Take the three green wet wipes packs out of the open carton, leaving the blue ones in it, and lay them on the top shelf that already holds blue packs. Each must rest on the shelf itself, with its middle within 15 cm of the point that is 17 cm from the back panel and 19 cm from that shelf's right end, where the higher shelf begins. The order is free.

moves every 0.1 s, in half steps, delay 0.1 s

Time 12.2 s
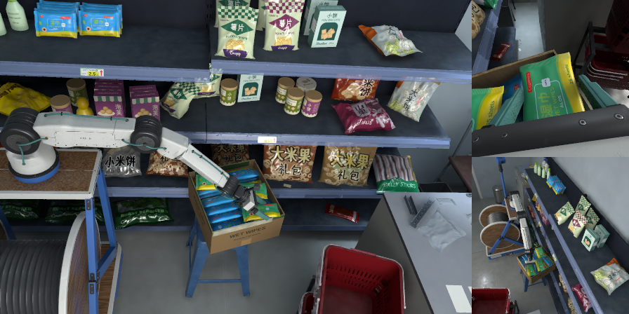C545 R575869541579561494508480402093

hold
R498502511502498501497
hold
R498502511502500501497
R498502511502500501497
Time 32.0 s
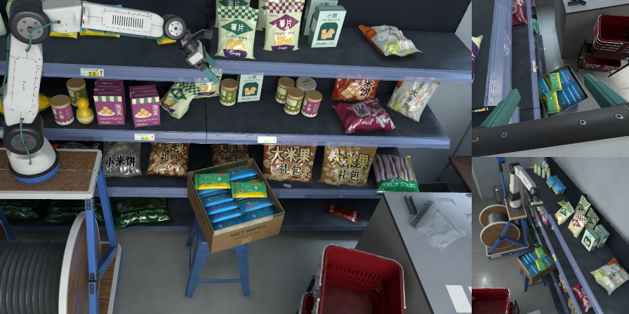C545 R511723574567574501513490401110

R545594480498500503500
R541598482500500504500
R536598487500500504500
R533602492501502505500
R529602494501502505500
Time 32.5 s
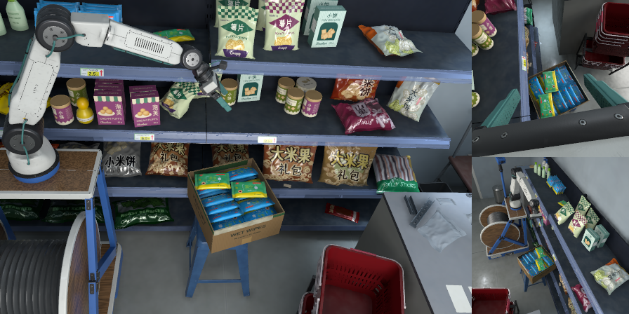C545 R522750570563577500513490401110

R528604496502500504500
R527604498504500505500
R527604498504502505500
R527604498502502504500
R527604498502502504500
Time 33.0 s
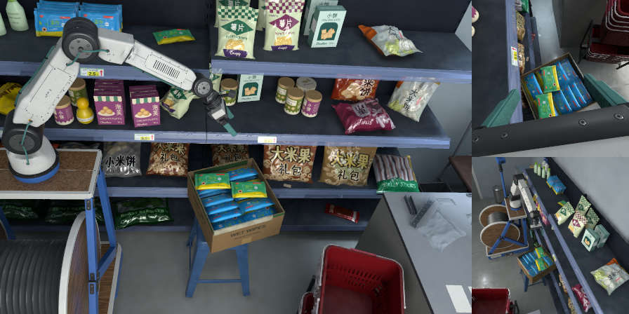C545 R530779569560580502512493401110

R526604499
R523604500502502501500
R523604500503502502500
R523604500503502502500
R522604502
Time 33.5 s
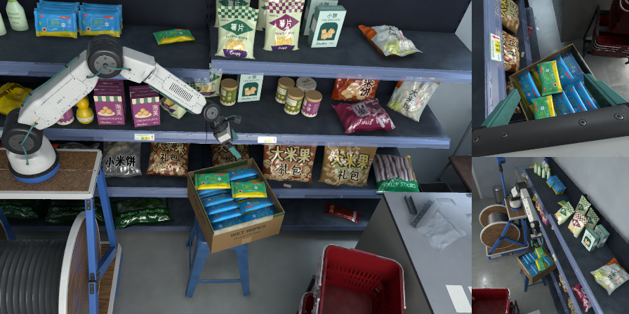C545 R537809569558582502510496401110

R519606504501500503500
R516604505502500504500
R513598505
R510590506502502501500
R508574507
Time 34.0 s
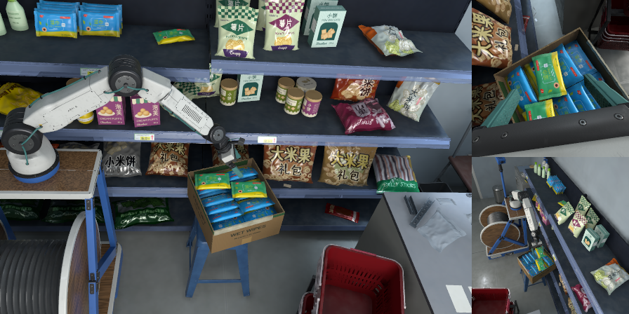C545 R541834570556583503510497401110

R507550504
R503526502
R500510500
hold
hold
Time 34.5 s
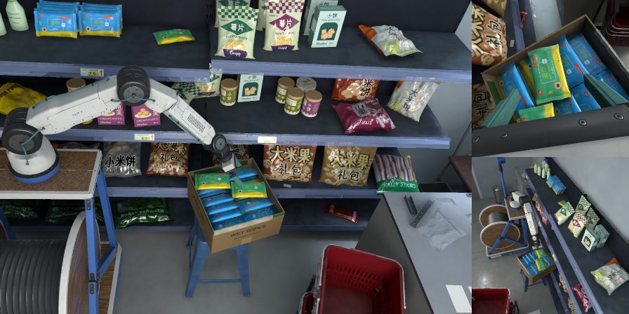C545 R542844571556583503509497400110

hold
hold
R510510503500500500497
R522524506498500499500
R537542508498500496500
R548552513499498495500
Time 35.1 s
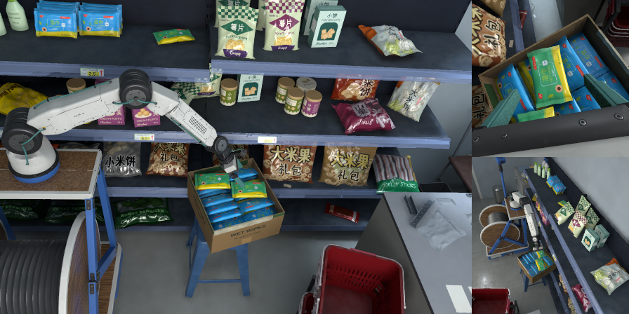C545 R547849572557582502509496400107

R548562513501498494500
R542566511501498494500
R528560508
R516548505
R509536501
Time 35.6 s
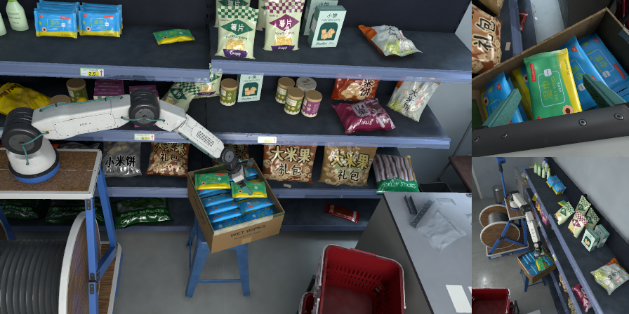C545 R556865575559581503511496401107

R503530499
R500526500500500500497
R500522500
R500514500
R500504500
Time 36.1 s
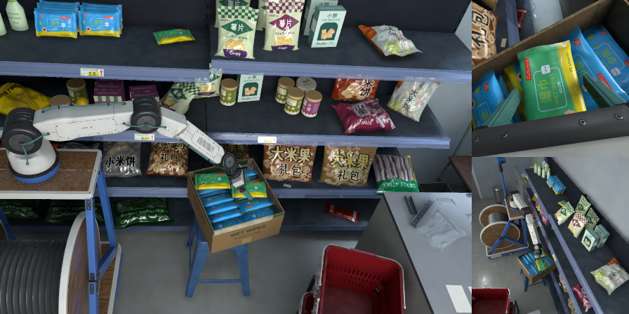C545 R557872575559581503511496401105

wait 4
R500498500500500500497
hold
R500500500
hold
R500500500500500500497
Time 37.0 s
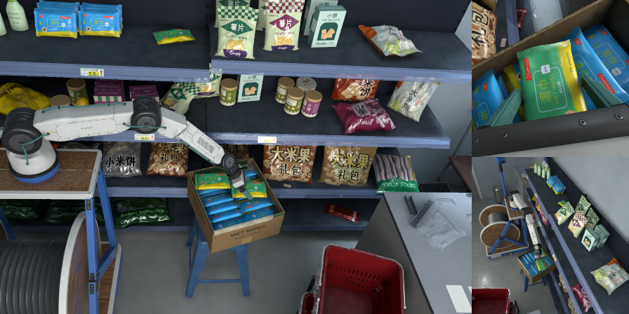C545 R557872575559581503511496401101

hold
R500500500500500500497
hold
R498498499500500500497
hold
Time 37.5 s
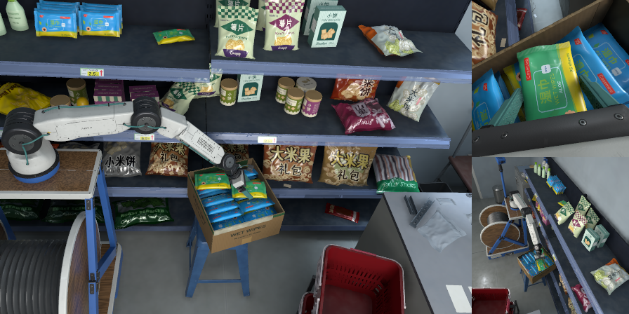C545 R556872575559581503511496401092

R500500500500500500497
hold
R500500500500500500497
hold
R500498500500500500497
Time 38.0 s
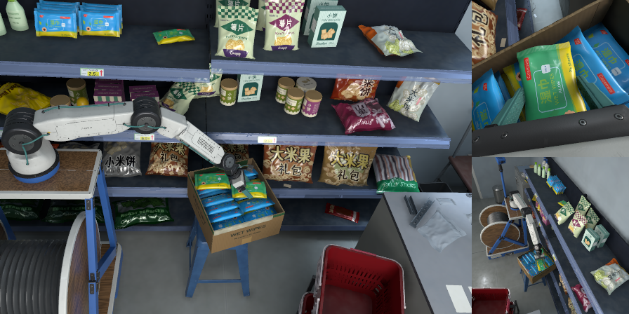C545 R556872575559581503511496401087

hold
R500500500500500500497
hold
R500500500500500500497
hold
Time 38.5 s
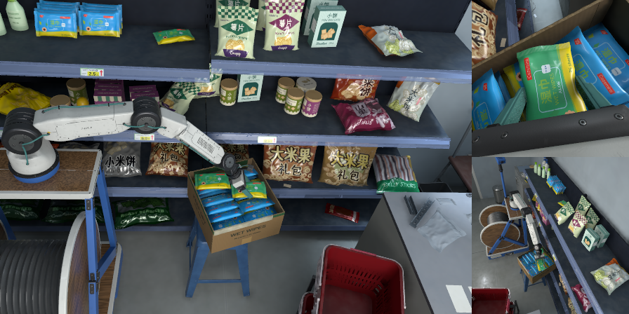C545 R557872575559581503511496401081

R500500500500500500497
hold
R500500500500500500497
hold
R498498499500500500497
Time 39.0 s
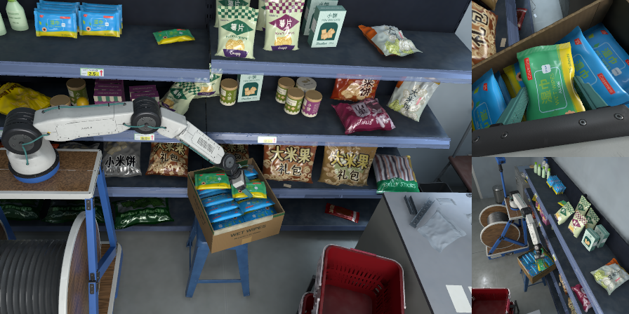C545 R557872575559581503511496401076

hold
R500500500500500500497
hold
R500500500500500500497
hold
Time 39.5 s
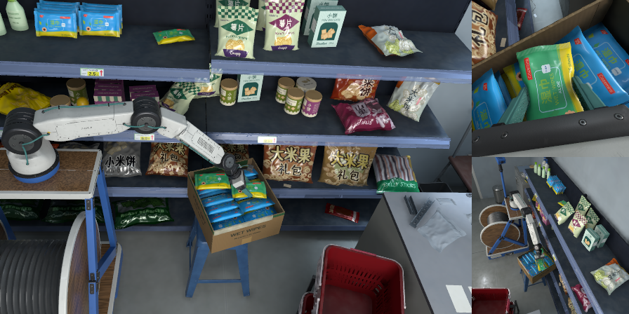C545 R556872575559581503511496401071

R500498500500500500497
hold
R500500500500500500497
hold
R500500500500500500497
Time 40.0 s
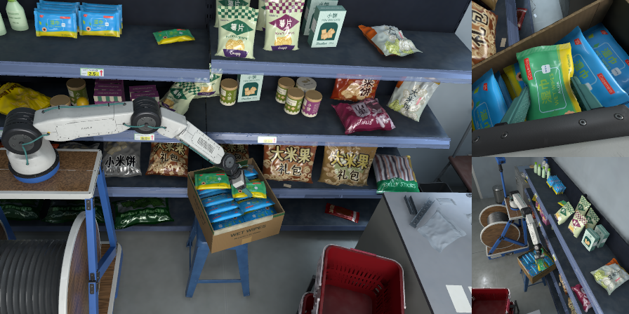C545 R557872575559581503511496401067

hold
hold
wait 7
R500484500
R498466499
R498448499
